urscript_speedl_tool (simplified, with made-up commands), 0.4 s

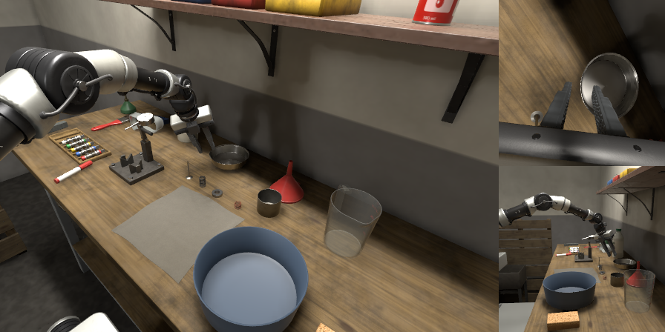R -132 490 868, 23 90 38, 95 -29 12, 36. Camera 573, 3 54 84, 100 -5 0

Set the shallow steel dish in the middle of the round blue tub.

speedl(in_tool([-0.001, 0.001, 0.100, 0.00, 0.00, 0.00]), a=5)
rq_move(183)
